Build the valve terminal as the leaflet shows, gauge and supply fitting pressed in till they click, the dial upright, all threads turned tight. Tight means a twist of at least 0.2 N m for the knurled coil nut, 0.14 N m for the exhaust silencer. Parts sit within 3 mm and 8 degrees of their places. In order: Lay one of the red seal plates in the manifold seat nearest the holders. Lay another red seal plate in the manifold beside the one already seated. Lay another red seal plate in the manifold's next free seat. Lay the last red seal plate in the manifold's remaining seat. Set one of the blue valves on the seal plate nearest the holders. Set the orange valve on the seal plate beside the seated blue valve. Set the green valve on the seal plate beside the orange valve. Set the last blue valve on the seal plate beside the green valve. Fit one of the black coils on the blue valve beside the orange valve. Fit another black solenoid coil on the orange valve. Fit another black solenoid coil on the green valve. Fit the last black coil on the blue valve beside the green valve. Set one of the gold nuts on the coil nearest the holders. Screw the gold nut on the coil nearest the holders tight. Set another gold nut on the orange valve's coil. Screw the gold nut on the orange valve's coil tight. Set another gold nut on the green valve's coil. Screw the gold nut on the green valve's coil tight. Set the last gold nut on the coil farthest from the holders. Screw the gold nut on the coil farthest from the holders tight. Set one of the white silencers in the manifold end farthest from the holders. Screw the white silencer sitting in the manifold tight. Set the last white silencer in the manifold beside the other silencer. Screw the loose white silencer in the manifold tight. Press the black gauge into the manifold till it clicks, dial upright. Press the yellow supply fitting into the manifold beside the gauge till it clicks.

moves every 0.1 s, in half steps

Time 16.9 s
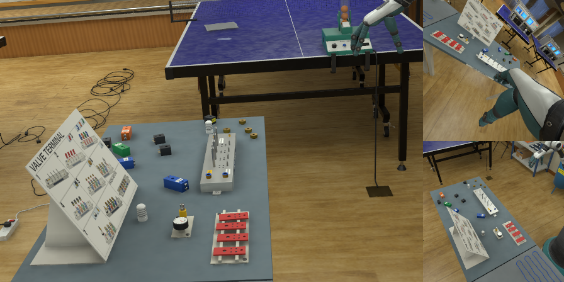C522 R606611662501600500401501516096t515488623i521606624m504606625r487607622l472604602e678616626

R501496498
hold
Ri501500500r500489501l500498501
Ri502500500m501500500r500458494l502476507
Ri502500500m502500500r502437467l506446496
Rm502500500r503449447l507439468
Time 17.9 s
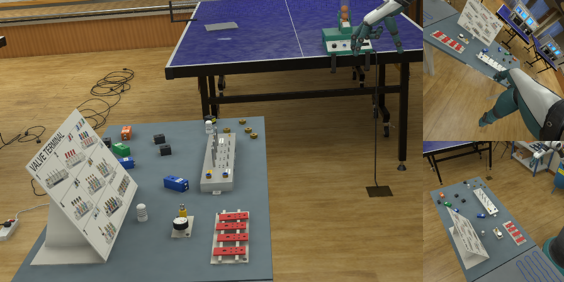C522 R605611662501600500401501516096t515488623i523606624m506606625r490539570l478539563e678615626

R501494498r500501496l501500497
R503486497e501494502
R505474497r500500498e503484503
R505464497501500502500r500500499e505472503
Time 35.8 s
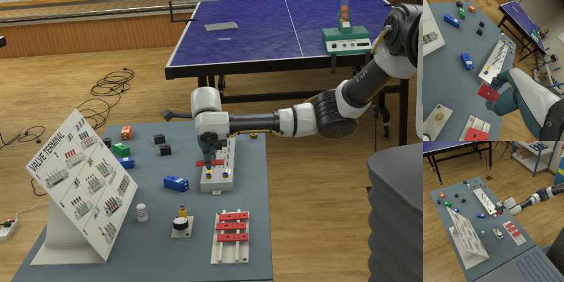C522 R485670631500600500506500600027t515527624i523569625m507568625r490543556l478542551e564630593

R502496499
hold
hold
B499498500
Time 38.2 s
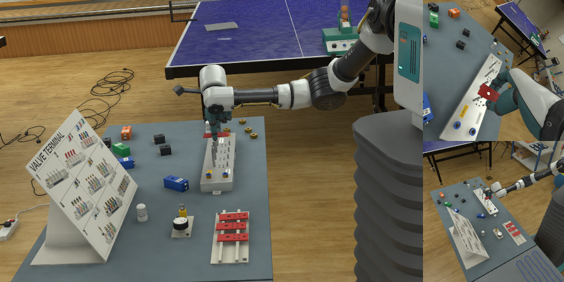C522 R489670683500600500506500600027t515527624i523569625m507568625r490543556l478542550e568630644

hold
hold
hold
hold
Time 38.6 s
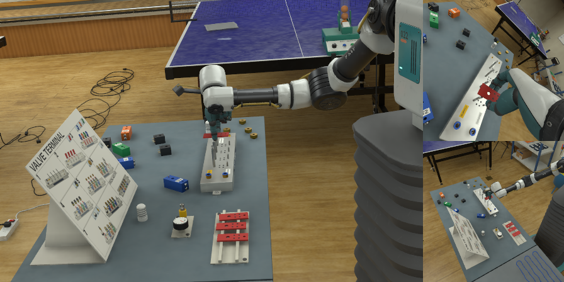C522 R489670683500600500506500600027t515527624i523569625m507568625r490543556l478542550e568630644

hold
R501496498
R499504498
R497512497500498500500
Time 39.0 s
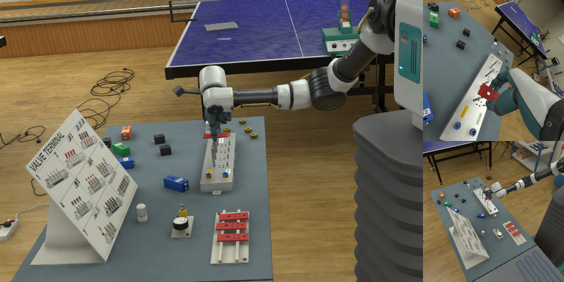C522 R489671683500600500506500600027t515527624i523569625m507568625r490543556l478542550e568630644

R497516497
R499516498
R501512498
R501506498
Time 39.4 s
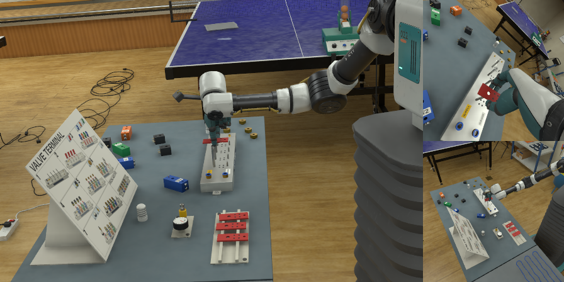C522 R489675683500600500505500600027t515527624i523569625m507568625r490543556l478542550e567631642

hold
hold
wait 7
R503500497
R505504495
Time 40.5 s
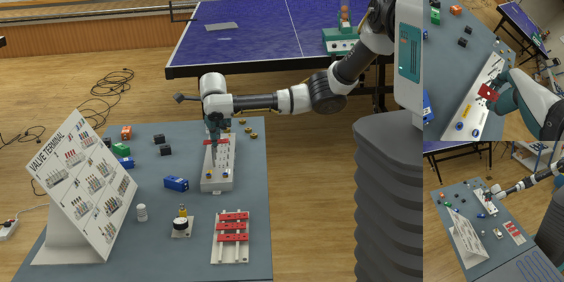C522 R489676683500600500505500600027t515527624i523569625m507568625r490543556l478542550e568632642

R503506495
R501506496
R501506498
R501504498i500492498m499492498
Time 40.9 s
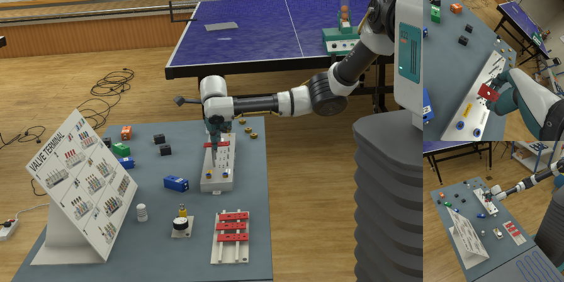C522 R489678682500600500505500600027t515527624i523569625m507568625r490543556l478542550e568632641

R501502498
R501502498
hold
hold
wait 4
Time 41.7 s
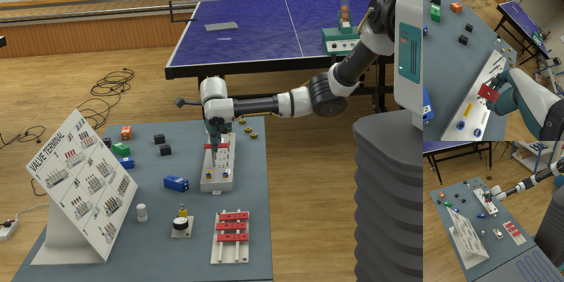C522 R489679682500600500505500600027t515527624i524569625m506569626r490543556l478542550e568633640

hold
R502506499502502499500
R501514498500504500500
R501510498500504500500
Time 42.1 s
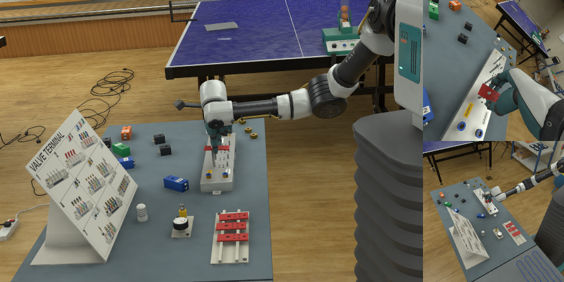C522 R489681682500600500507500600027t515526624i524568625m506568626r490543556l478542550e567633639

hold
hold
hold
hold
hold
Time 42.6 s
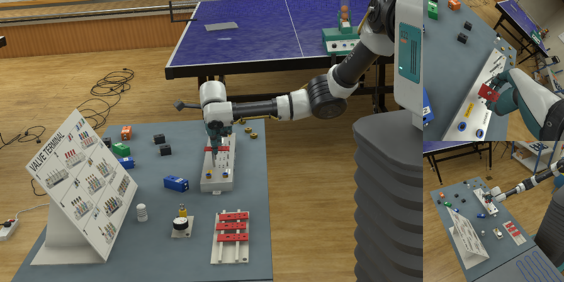C522 R489681682500600500508500600027t514526624i524568625m506569626r490543556l478542550e567634639

hold
R502516499
R502534499
R501540498
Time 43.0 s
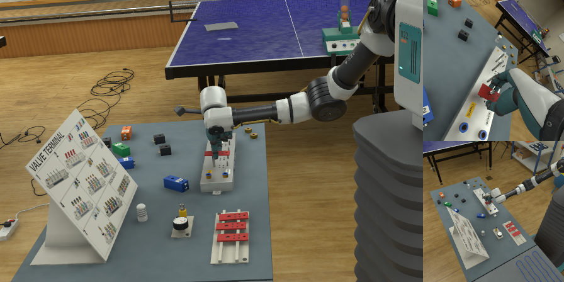C522 R489686682500600500508500600027t514526624i524568625m506568626r490543556l478542550e566635637

R501538498
R501532498
R501522498t503517496m499491497
R501514498
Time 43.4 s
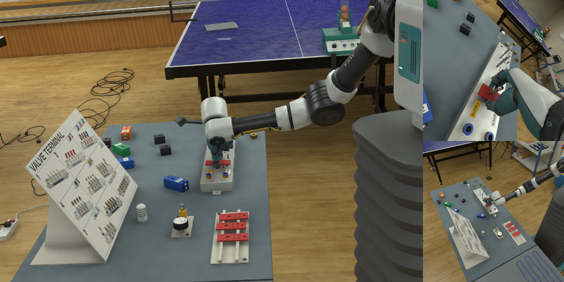C522 R489693682500600500508500600027t515526624i524568625m506568626r490543556l478542550e565636634

R502506499
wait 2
R501502498t501509498i499496499m500496499
Rt499500500i500499500m500499500
Rt500498500i500502500m500502500
Rt500496500i500504500m500504500
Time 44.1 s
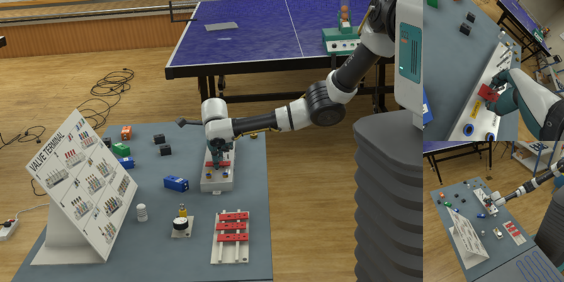C522 R489694682500600501508499600029t515525624i524569625m505569625r490543556l478542550e565636633

Rt500494500i500506500m500507500r500499502l500499501
Rt500493500r500496504l501498505
Rt501493500i500502500m501506500r500499505l500499504
Rt501494500r500499503l501498504
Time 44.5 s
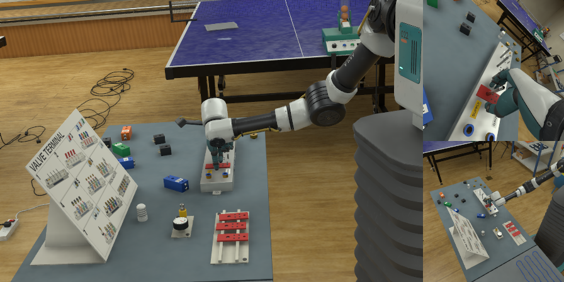C522 R489694682500600501508500600039t515520624i524575625m506574625r490541559l478540554e565636633

R501500498r500501504l501499504
Rl501499504
Rt500504500i499498500m500499500r500499504
Rt500512498i499495499m500495499r500499501l500501500
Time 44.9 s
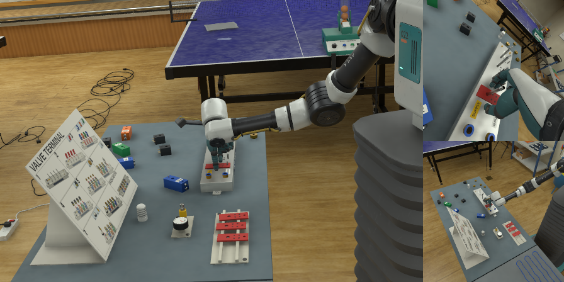C522 R489694683500600501508499600043t515517624i524574625m506576625r490541563l479539558e565636633

Rt501519497i499492499m500492498r500500497l501500497
R503492497t501512498i500497500m500496499r500501497l501500498
R503478497t500491503i500511502m500510502r499500500l501500500
R502454499t499469503i501526501m500525502r500499503l500500502
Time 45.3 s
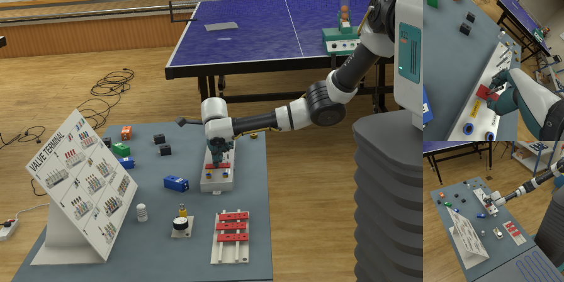C522 R489693682500600500508500600022t516532622i523569625m506570624r490541562l479539556e565636634

R502426499t499465502i500527500m500526501l500500503
R502410493500496500500i500518499r500500502
R504402484500488500500i500509499r500500502
R508422454500470500500
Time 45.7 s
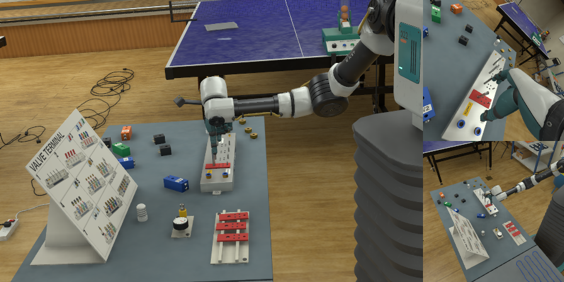C522 R489675681500600501504499600087t515496625i524598626m506598625r490540565l479539559e569632642

R514458413499446498500m500501500
R519486387499430498500
R521496376498424501500
R518498375498422501500
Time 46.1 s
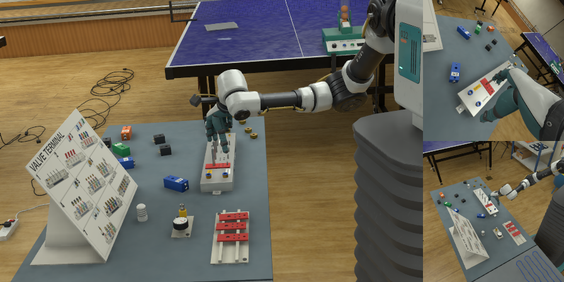C522 R492670660500600501458499591089t515495625i524599625m506599625r490540566l479539560e583633646

R517498377498422501500
R517498377498422501500
R517498377500422500500
R517504377500422500500
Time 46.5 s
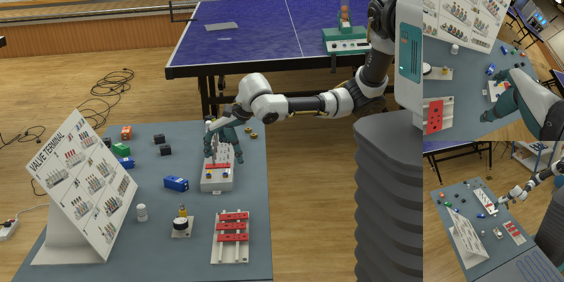C522 R495670637500600500419500559089t515495625i524599625m506599625r490540566l479539560e593638642

R515512380498424501500
R512530391498432501500
R510556412498446501500
R507572440498464501500
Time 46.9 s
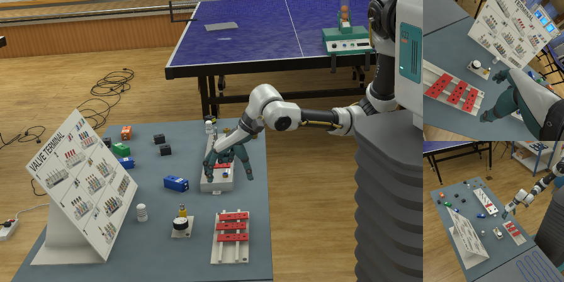C522 R499677612500600500400500506089t515495625i524599625m506599625r490540566l479539560e599648627

R502572470500482500500i500499500
R501558487
R501538496498498501500
R501520498
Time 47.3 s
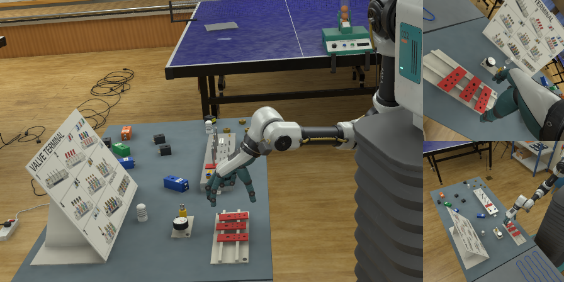C522 R499689608501600500400501498088t515495625i524598625m506599625r490540566l479539560e602651620

hold
hold
hold
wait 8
R497498497
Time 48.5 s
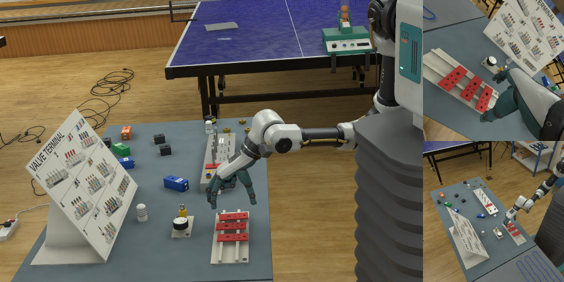C522 R499691608500600499400500498088t515495625i524598625m506599625r490540566l479539560e602651620

hold
hold
R499498498
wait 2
R499504498
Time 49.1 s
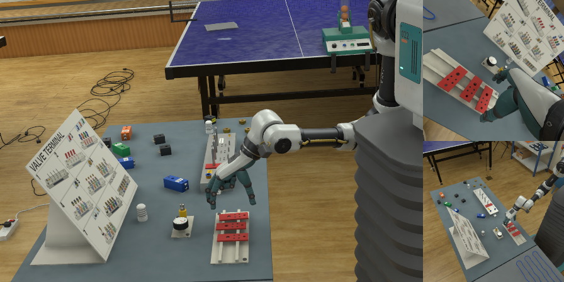C522 R499691608500600499400500498088t515495625i524598625m506599625r490540566l479539560e602651620

R500512500502500499500
R500522500502500501500
R498528501
R499528498
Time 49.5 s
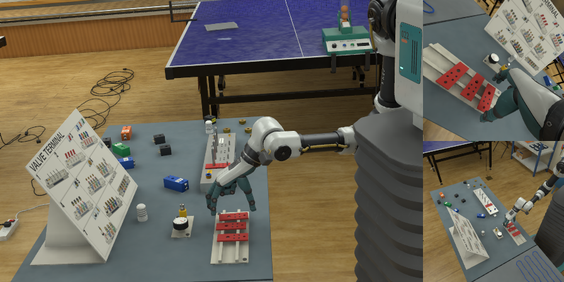C522 R499696608500600500400500498088t515495625i524598625m506599625r490540566l479539560e602651618

R499524498
R499518498
R499510498
R499504498
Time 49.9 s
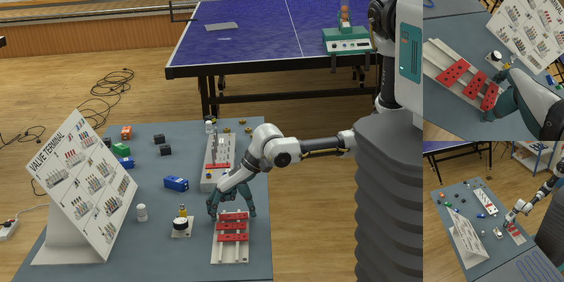C522 R499700608500600500400500498088t515495625i524598625m506599625r490540566l479539560e602652616

hold
hold
Rt500504500i500494500m500494500
Rt500510500i500488500m500488500
Rt500510499i500488500m500488500
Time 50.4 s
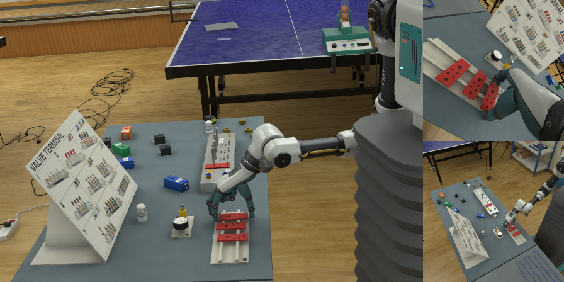C522 R499700608500600500400500498074t515501625i524590625m506591625r490540566l479539560e602652616

Rt500509499i500495500m500495500
Rt500501500i500499500m500500499
Rt500506501i500498500m500498499r500500498l500500499
Rt501510502i499495501m500495500r500500497l500500497
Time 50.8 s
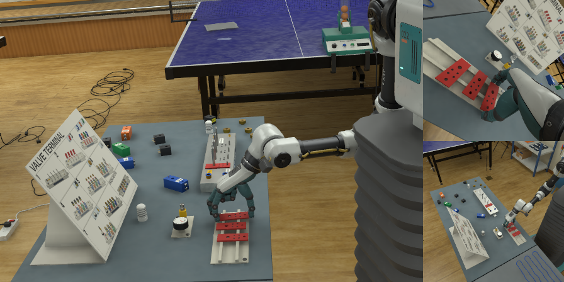C522 R499700608500600500400500498074t515501624i524589625m506590625r490540565l479539559e602652616

Rt501512501
R499496498t501513501i500492500m500493500r500500497l501500497
R500486500i500492500r500500497l501501498
R497478505t500512500l501501498
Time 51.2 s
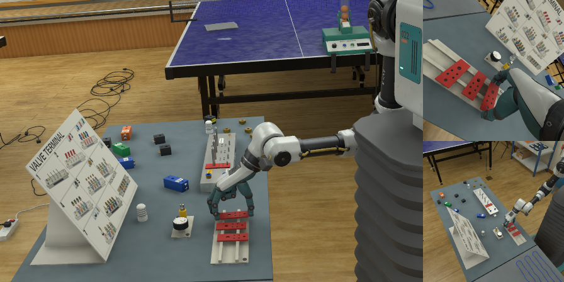C522 R499699608500600500400500498072t515501625i524589626m506589625r490540562l479539556e602652617

R494486516r500500497l500500498
R490496525
R493506519r500501497l500500498
R497510505
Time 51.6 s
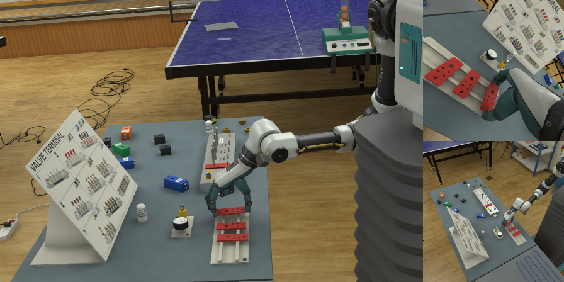C522 R497699613500600500400500498072t515501624i524589626m506589625r490540558l479540553e601650622

R499510498
Rr499501498l500501499
R499500498
hold
Rt501513501r500502499l500501499
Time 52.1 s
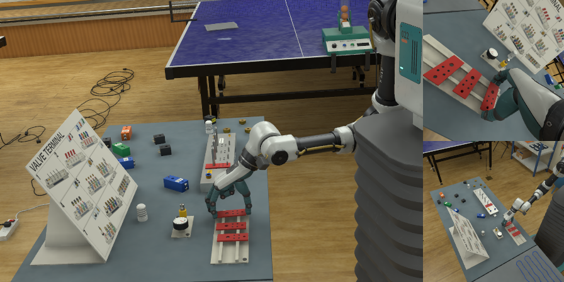C522 R497700613500600500400500498072t515501624i524589626m506589625r490542556l478541552e601650621

hold
Rt501510501i499495500m500496500r500501500
Rt500503500i500498500m500499500r500499500
Rt500499500i500501500m500501500l500499501
Rt500497500i500503500m500503500r500499500
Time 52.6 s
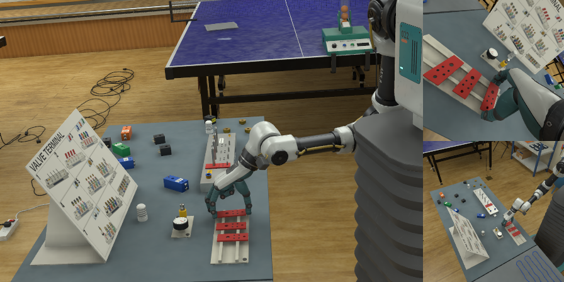C522 R497700613500600500400500498074t515500624i524589625m506590625r490542556l478541551e601650621

Rt500495500i500505500m500505500
Rt500494500i500508500m500509500r500500503l501498502
Rt500498500m500507500r500499503l501499505
Rm500504500r500499507l501499505
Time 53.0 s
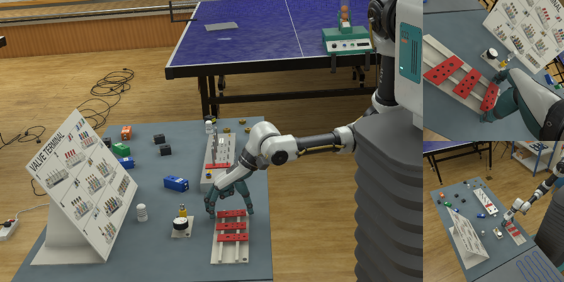C522 R497700613500600500400500498089t515494624i524597626m507598625r490541559l478539554e601650621

hold
Rl501499502
Rr500500502l500500502
Rr500500502
Rr500500502
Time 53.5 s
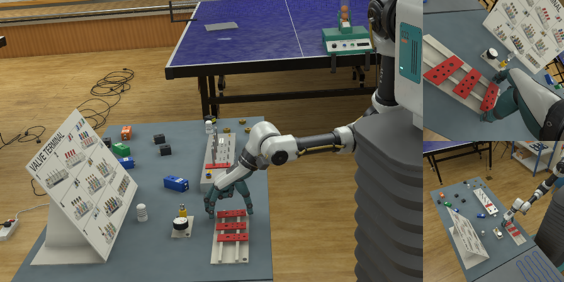C522 R497700613500600500400500498088t515496625i524598625m507599625r490540565l478539559e601650621

R501496498t500505500i500494500m500494500l500500501
R501486498t500511500i500488500m500488500
R499470498500502500500t500511500i500489500m500488500
R499444498500508500500t500510500i500489500m500488500
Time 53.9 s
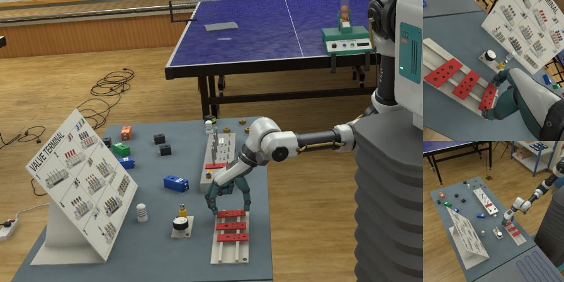C522 R497696612500600500400500499066t515506625i524587626m507587625r490540566l478539560e601650622

R499428498502516499500t500510500i500489500m500488500
R501438498502538499500t500510500i500489500m500489500
R499458498500560500500t500509500i500495500m500495500
R499476496499572498500t500502500i500497500m500497500
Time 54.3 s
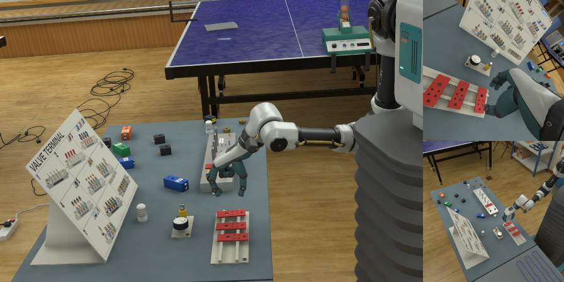C522 R497685613500600500405499532044t515517625i524576626m507576626r490540566l478539560e599652616

R499486496499574498500t500503500
R499494496500572500500t500502499i500497499m500497499
R499498498500572500500t500500499i500499500m500499500
R499502498499572498500t500501500m500501500
